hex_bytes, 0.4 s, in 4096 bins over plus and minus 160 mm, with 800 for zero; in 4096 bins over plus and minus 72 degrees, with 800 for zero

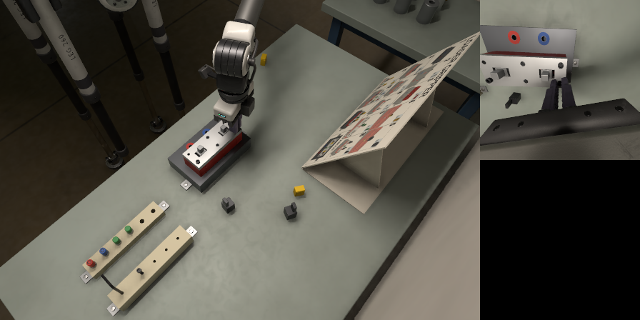R -24 721 518, 0 100 0, 45 0 89, 8. Base. Camera 823, -1 87 50, 100 2 0

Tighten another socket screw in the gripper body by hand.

7FE7FE8027FC808D15FF9800800800
